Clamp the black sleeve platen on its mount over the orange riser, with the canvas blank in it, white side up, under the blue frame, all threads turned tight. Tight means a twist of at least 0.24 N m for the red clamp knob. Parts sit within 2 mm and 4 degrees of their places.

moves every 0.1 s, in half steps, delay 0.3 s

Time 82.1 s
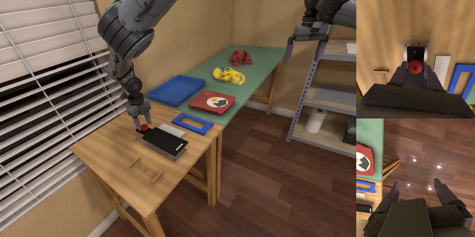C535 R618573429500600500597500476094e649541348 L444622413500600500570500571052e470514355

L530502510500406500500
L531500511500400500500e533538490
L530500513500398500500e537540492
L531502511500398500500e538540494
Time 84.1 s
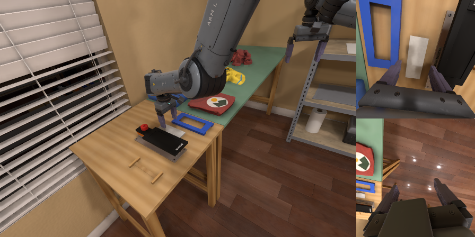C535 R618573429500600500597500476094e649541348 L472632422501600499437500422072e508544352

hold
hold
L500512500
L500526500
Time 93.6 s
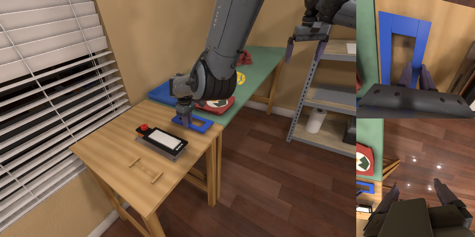C535 R618573429500600500597500476094e649541348 L495633427500600500437500422023e516546348

L462458453
L449484436
L440496425
L438500421
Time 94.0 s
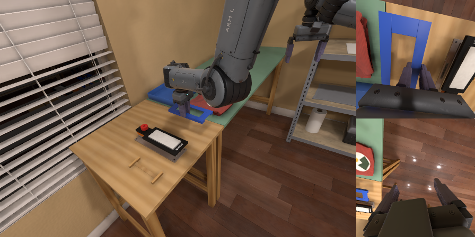C535 R618573429500600500597500476094e649541348 L492619423500600500437500422023e525548345

L439502423
L439500423
L439498423e486498481
L443500428
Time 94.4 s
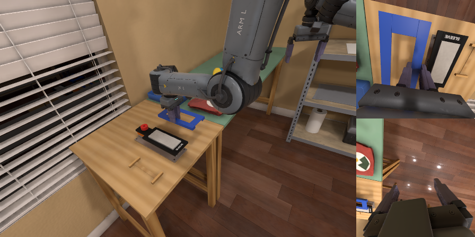C535 R618573429500600500597500476094e649541348 L478618406500600500437500422023e526549339

L453508441
L467518457
L482528479
L492534493
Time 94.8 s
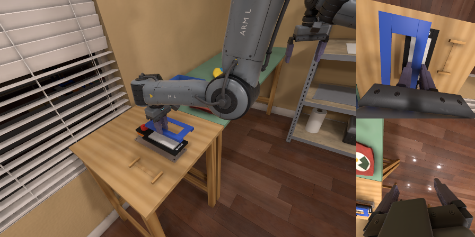C535 R618573429500600500597500476094e649541348 L465618390500600500437500422023e522548334

L499528498
L502518499500500500500
L501508502
hold
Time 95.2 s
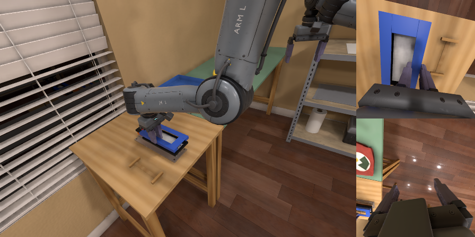C535 R618573429500600500597500476094e649541348 L462625385500600499437499422023e517546329

hold
hold
hold
L500500500
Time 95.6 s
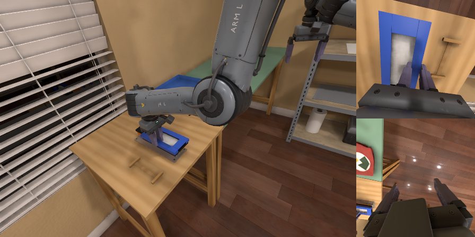C535 R618573429500600500597500476094e649541348 L462627386500600499437499422023e517546328

L500502500
L500504500
L498504501
L500506500
L500506500
L500504500
hold
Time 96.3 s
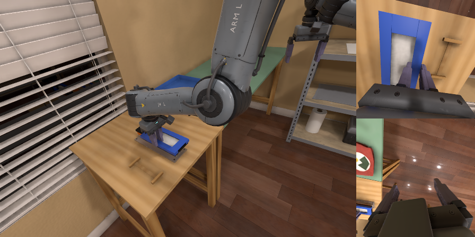C535 R618573429500600500597500476094e649541348 L462627386500600499437499422023e516546328

L500500500
hold
hold
L500500500500500500513
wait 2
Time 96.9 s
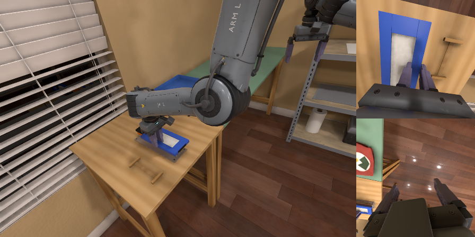C535 R618573429500600500597500476094e649541348 L462628386500600499437499422023e516546328

hold
hold
hold
hold
hold
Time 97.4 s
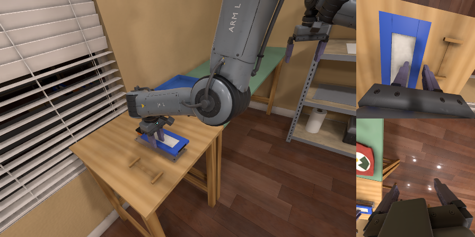C535 R618573429500600500597500476094e649541348 L462628386500600499437499422036e516546328

L498480501502500499540
L494460502502500499540
L484444505500500500540
L472432506498500501540
L463432508498500501540e522506586
L460442507500500500530e521502587
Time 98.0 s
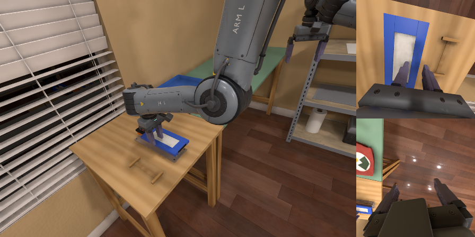C535 R618573429500600500597500476094e649541348 L459619386500600500437500422057e518547332

L469458506e513498563
L478470504e505496536
L488486501e502498516
L496496501e500500503
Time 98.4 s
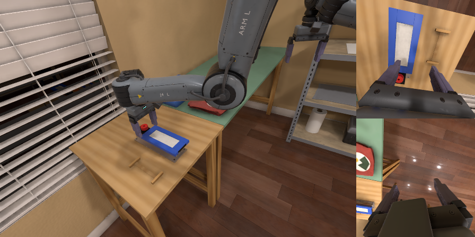C535 R618573429500600500597500476094e649541348 L452608388500600501437500422084e523548349

hold
hold
hold
hold
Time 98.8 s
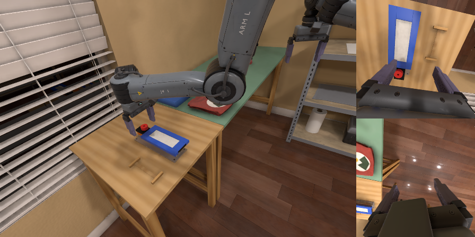C535 R618573429500600500597500476094e649541348 L451606388500600500437500422094e523548351

hold
hold
hold
hold
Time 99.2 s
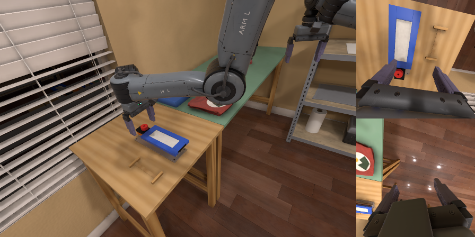C535 R618573429500600500597500476094e649541348 L451606388500600500437500422094e523548351

hold
hold
hold
hold
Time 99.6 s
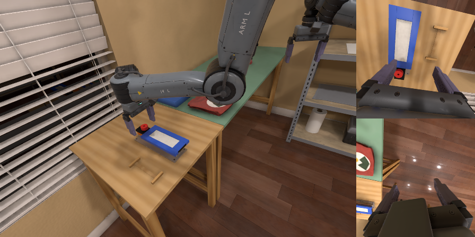C535 R618573429500600500597500476094e649541348 L451606388500600500437500422094e523548351

done
